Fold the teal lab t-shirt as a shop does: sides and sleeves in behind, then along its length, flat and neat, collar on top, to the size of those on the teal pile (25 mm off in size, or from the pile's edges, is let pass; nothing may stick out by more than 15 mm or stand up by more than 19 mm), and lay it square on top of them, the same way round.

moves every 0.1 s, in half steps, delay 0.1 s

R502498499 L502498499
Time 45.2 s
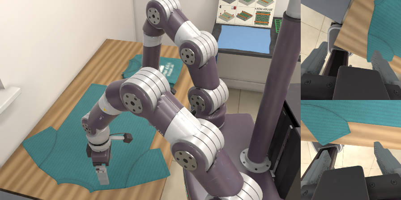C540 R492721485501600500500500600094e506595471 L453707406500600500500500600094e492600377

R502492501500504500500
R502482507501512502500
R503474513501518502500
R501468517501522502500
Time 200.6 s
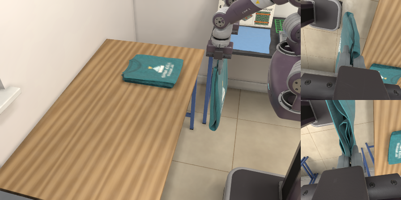C540 R575677549500600500404500529008e634581549 L559675500500600500404500529010e608580469

B535446499
B537443499
B538442499
B539442498
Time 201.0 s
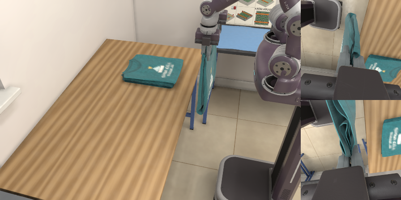C540 R568677577500600500404500529008e627581576 L552675527500600500404500529010e600580496

B539441498
B538442499
B537443499
B535446499
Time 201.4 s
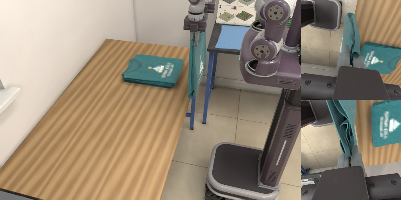C540 R559677607500600500404500530008e619581605 L543675558500600500404500529010e591580526

B533449499
B531453499
B528457499
B524463500
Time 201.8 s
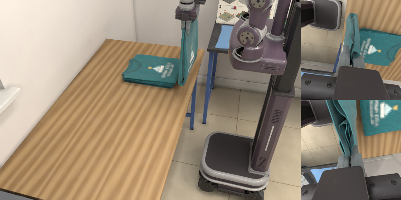C540 R552677633500600500405500530008e612581631 L536675584500600500404500530010e584580552

B521468500
B517475499
B512481499
B508488500
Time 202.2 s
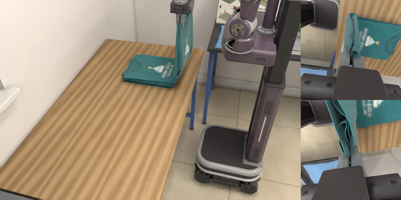C540 R547677651500600500405500530008e607581650 L531675602500600499405500530010e579580570

hold
hold
hold
hold
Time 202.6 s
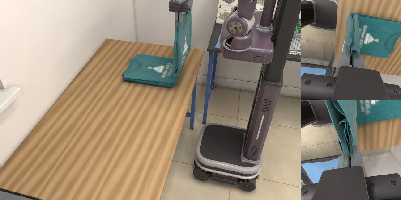C540 R547677653500600500405500530008e606581651 L530675604500600500405500530010e579580572

hold
hold
hold
hold
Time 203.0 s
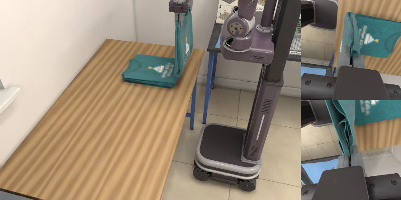C540 R547677653500600500405500530008e606581651 L530675604500600500405500530010e578580572

hold
hold
hold
hold
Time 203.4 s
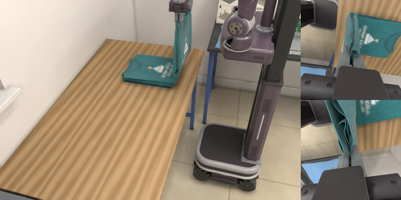C540 R547677653500600500405500530008e606581651 L530675604500600500405500530010e578580572

hold
hold
hold
hold
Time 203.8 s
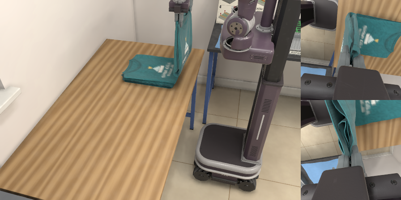C540 R547677653500600500405500530008e606581651 L530675604500600500405500530010e578580572

hold
hold
hold
hold
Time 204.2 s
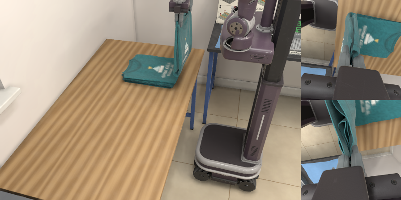C540 R547677653500600500405500530008e606581651 L530675604500600500405500530010e578580572

hold
hold
hold
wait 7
R506506502 L508506502
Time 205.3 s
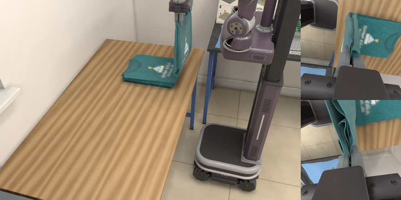C540 R547677653500600500405500530008e606581651 L530675604500600500405500530010e578580572

R509514505 L512514503
R510520507500498500500 L515520504e496496505
R510526507 L518524503500498500500
R511530505 L516528502
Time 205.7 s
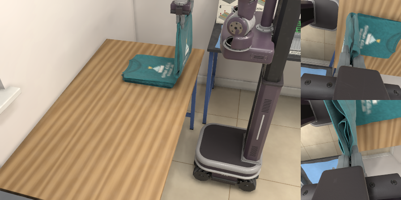C540 R548681654500600500404500529008e605581652 L533679605500600500404500529010e578580573

R509532505500498500500 L512530503
R506532502 L506532502
R502532501 L502534499
R500532500502500501500 L501532498
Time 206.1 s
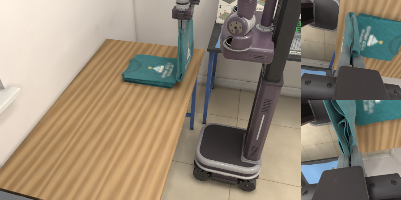C540 R550689655500600499404500528008e601583652 L534687605500600499404500529010e575582576

R500528500 L500528500
R502524499 L502524501
R500518500 L502518499
L502508499
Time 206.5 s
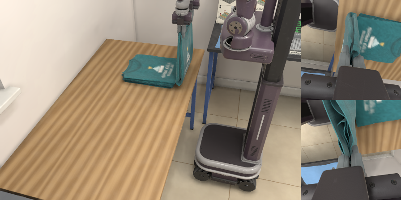C540 R549694655500600500404500528008e598585652 L534692605500600499404501529010e572584578

R502502499
hold
R504498499 L502498499
hold
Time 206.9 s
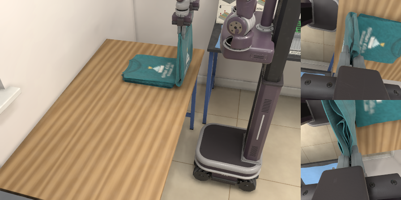C540 R549695655500600500404500528008e597586652 L534693605500600500404500529010e572585578

hold
hold
hold
hold
hold
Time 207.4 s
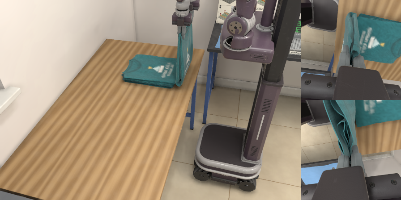C540 R549695655500600500404500528008e597585652 L534693605500600500404500529010e572585578

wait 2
R491498502e499510502 L491498502e501510498
R479498507 L480500505500498500500
R471500508 L473500509
R466500509 L466502511
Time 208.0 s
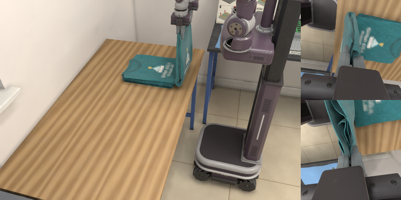C540 R546695656500600500404500528008e595588653 L531693606500600500404500528010e570587579

R464502511 L464504511
R461504512 L462506510501500502500
R461510512 L461510512
R462514510 L462516510
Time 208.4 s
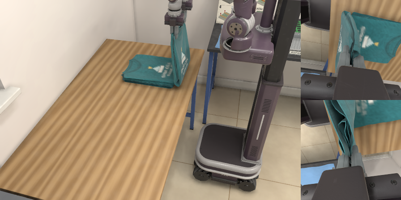C540 R538697659500600500404500528008e587591654 L522695609500600500404500528010e563590582

R462524510 L464526511
R462534510 L464536511
R464538511 L464540511
R466538511 L466538509
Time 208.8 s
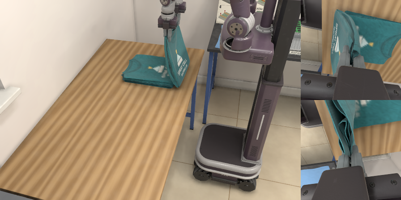C540 R530702661501600500404500528008e580595655 L515700611500600500404500528010e557595585

R466536509 L468536510
R467534507 L468534510
R469532508 L469532508
R471530508 L471532506
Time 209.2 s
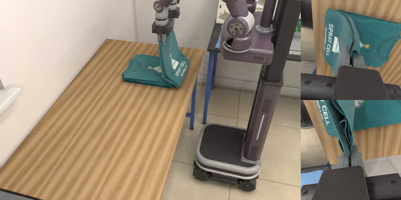C540 R522711663501600500404501528008e572603657 L507709614500600500404500528010e549602588

R475526508 L476528506
R478524506 L479524507
R482520505 L482520505
R487516503 L487516503
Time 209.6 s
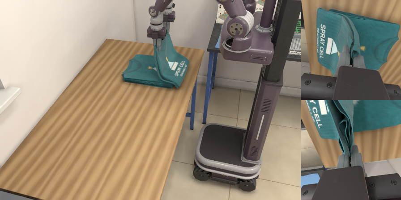C540 R516717665500600500404500528008e566609658 L501715615500600500404500528010e544609591

R494508500 L496508501
hold
hold
L502498499
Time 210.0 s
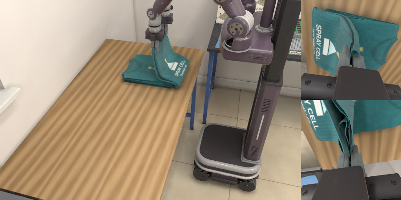C540 R514720665500600500404500528008e564612658 L499718616499600500404499528010e542611591

hold
hold
hold
hold
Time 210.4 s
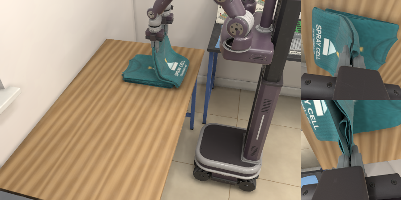C540 R514720665500600500404500528008e564612658 L499718616499600500404499528010e542611591

hold
R504498499 L504498499
L504498499 B501500500
R507498498 L507498498 B502500500
R509498498 L507498498 B503500500
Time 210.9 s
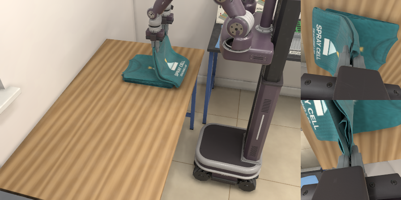C540 R514720665500600500404500528008e564612658 L499718616499600500404499528010e542611591

R509498496 L509498498 B505500500
R511498497 L511498497 B506500500
R514500496 L512498495 B506500500
R516498496 L514498496 B506500500
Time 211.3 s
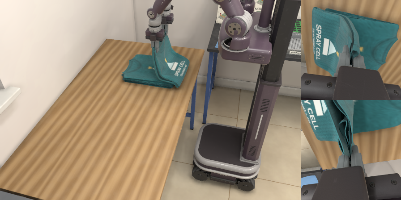C540 R514720665500600500404500528008e563611659 L499718616499600500404499528010e541610592

R516496494 L518496495 B507499500
R519498493 L521496493 B509499501
R520498495 L520498495 B510500501
R520500495501502498500 L518500495 B510500500
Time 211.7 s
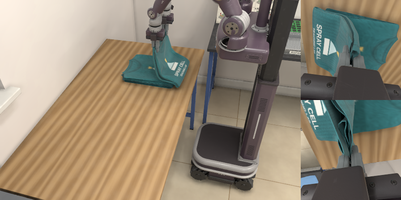C540 R514720665500600500404500528008e561609659 L499718616499600500404499528010e539608593

R522500494 L521498491501500498500 B511500500
R525498492 L525498491 B512500500
R527498491 L525498492 B512500500
R527498491 L525498492 B513499500
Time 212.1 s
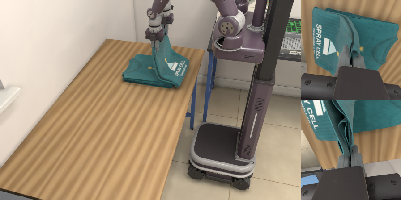C540 R514720666500600500404500529008e559608660 L499718616500600501404499528010e537607593

R527498491 L527498491 B513499501
R527498491 L529498492 B514500501
R529498492 L529498492 B515500500
R530498490 L530498490 B515500500
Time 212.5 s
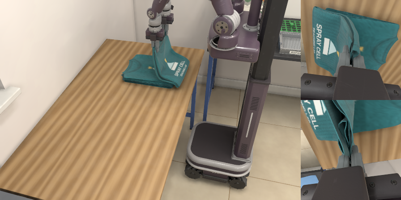C540 R514720666500600500404500528008e555605661 L499718616500600501404499528010e534604594

R532500490 L530498490 B515499500
R536500489 L532498490 B516499500
R534498491 L534498491 B517500501
R532498490 L534498491 B517500501
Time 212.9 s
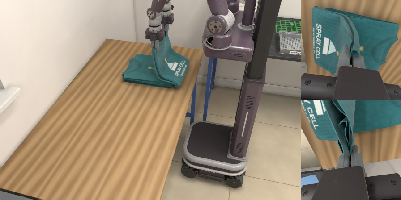C540 R514720666500600500404500528008e553603662 L499718616500600500404499528010e531602596

R532498490 L532500488 B517499500
R534498489 L532498488500502500500 B517499500
R536500489 L534498491 B517500501
R536500489 L534498491 B517500501
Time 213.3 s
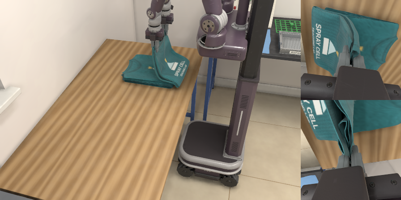C540 R514720666500600500404500528008e549601663 L499718616499600501404499528010e528600597

R534498489500502500500 L534498489 B517500500
R534498489 L534498489 B517499500
R534498491 L534498489 B517499500
R534498491 L534498491 B517500500
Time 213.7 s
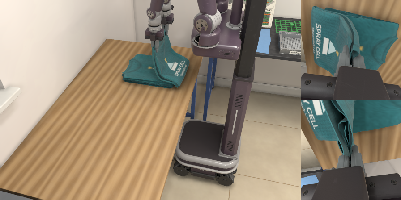C540 R514720666500600500404500529008e545598665 L499718616499600500404499528010e523598599

R534500491 L532498490 B517500501
R532500488 L532500488 B517499501
R532498488 L532500488 B516499500
R534498491 L532498490 B516500500
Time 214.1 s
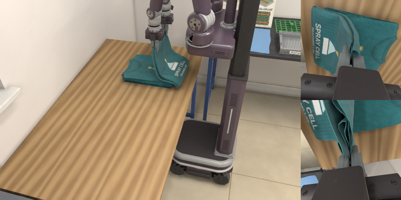C540 R514720666500600500404500529008e541597666 L498718617499600500404499528010e520596600

R534498491 L532498490 B515500501
R530498490 L532498490 B515500501
R530500490 L529498492 B515499500
R529500492 L527498491501502498500 B514499500
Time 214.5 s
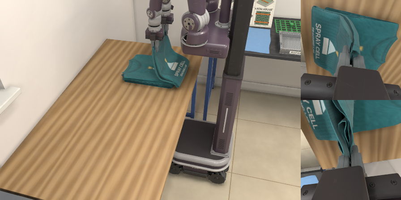C540 R514720666500600500404500529008e538596667 L498718616499600500404499528010e517595602

R527498493 L527498493 B513500500
R525498492 L527498493 B513500500
R525500491501502498500 L525498491 B513500500
R525500492 L523500492 B512500501
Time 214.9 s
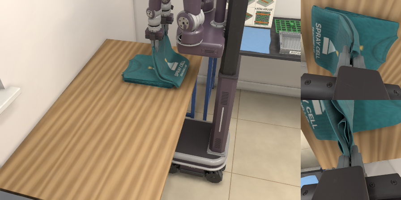C540 R514720666500600500404500529008e535595667 L498718617500600501404499529010e514594603

R521498493 L521500493 B511499501
R521498493 L521498493 B510499500
R520498495 L520498495 B509500500
R518498495 L518498495 B508500500
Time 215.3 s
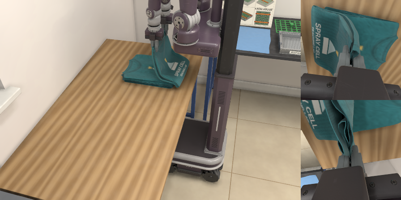C540 R514720666500600500404500529008e532594668 L498718617500600500404500528010e512593604

R514498494 L516498494 B507500500
R514500496 L514498496 B507500500
R514500496 L511500497 B506500500
R511500497 L509500496 B505500500
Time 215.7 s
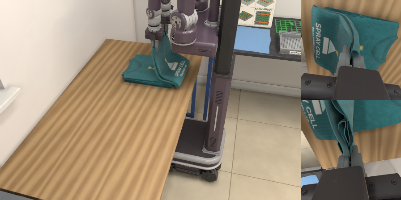C540 R514720666500600500404500529008e531594668 L498718617500600501404500528010e510593605

R509498498 L509498496 B504500500
R507498498 L509498498 B503500500
R505498497
L502498499 B501500500
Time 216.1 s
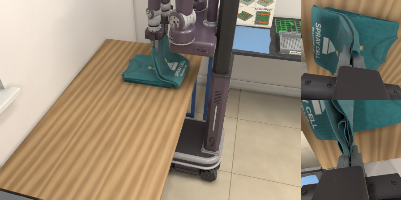C540 R514720666500600500404500529008e530594668 L498718617500600501404500528010e510593605

L502498499
hold
R502500501
hold
hold
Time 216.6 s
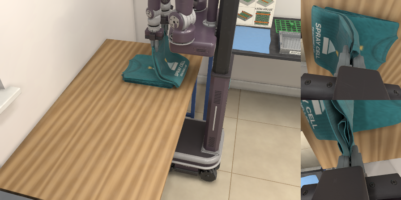C540 R514720666500600500404500529008e530594668 L498718617500600501404500528010e510593605

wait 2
R494504500501500498500 L496506501499500498500
R489512503 L489512503
R482516503499500496500 L484516504497500497500
R480518505500500494500 L480518505497500495500
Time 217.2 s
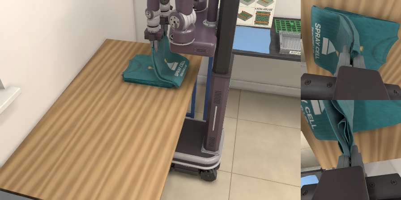C540 R513721667501600500404501529008e528595668 L497719617501600500404501528010e508594606

R476520506500498494500 L478520504497500495500
R474522505500498494500 L478524506495500495500
R474524505500500494500 L476526506495500495500
R473526507500500494500 L473526507495500495500
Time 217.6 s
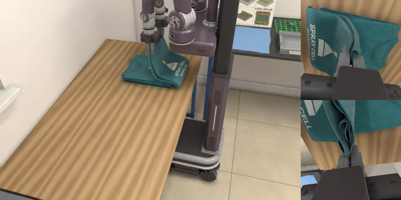C540 R507727668507600500404507528008e518601669 L492725619506600496404507528010e499601611

R471528508500500494500 L471528506495498495500
R467530507500500494500 L471530506495500495500
R467532505498498491500 L469532506496500493500
R469532506497498489500 L469532508497500489500
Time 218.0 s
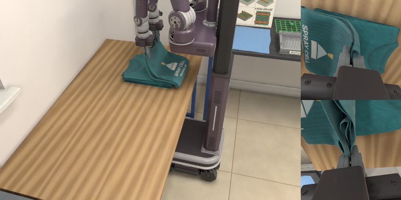C540 R500734670513599499405513528008e509609671 L485731620511599493405512528010e491608614

R467530505497500487500 L469532508495500488500
R467530507497500487500 L469532506495500488500
R469532508497500489500 L469532508495500488500
R469532506497500489500 L469532508495500488500
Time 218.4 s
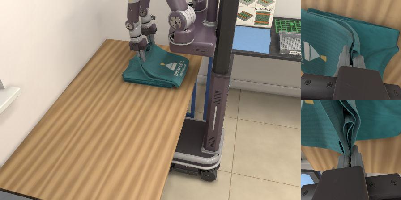C540 R493741672523597497407523527008e500619673 L478739622521597489406523527010e482618617

R469530506496500486500 L469532506497500487500
R471528506496500486500 L472530505497498487500
R472528505495502488500 L474528505497498487500
R472528505495502488500 L474528505497500489500
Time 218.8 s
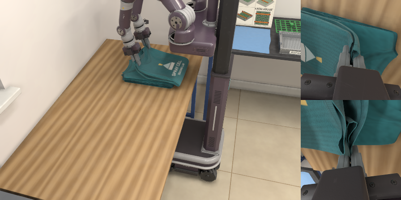C540 R486748673534594494410534527008e493630676 L471746624531594487409534525010e474629618

R474526505497500489500 L476526504497500489500
R478522504496500491500 L478524504497500489500
R481520503496500493500 L480522505499500489500
R482520503496500493500 L482520503500500492500
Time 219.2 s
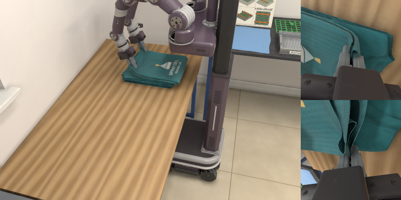C540 R481753674541591492413542526008e489638677 L466751625539591485412542525010e470637618

R484516504497500495500 L485516502500500494500
R487512503497500497500 L489512501499500496500
R494506500 L496506501
hold
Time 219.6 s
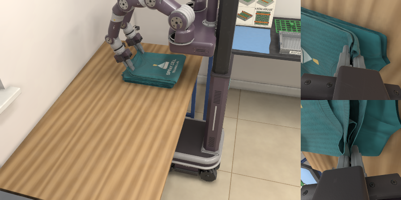C540 R477757675546588489415547525008e486646678 L462755625545588484415547524010e467645618

hold
hold
hold
R498502501 L496502501
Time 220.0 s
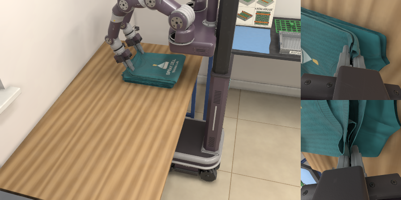C540 R477758675545589489415547525008e486646678 L462755626544588484415547524010e467645618

R493504502501502498500e491510504 L491504502
Re491508502
hold
hold
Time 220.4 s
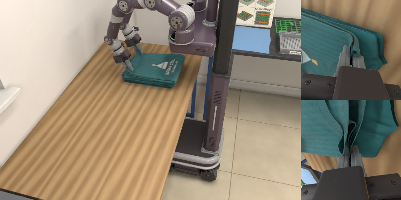C540 R476758675546588489416547526008e485647679 L461756626544588484415547524010e466646618

L502498501
hold
hold
R500498500502500501524 L500498500500498500522
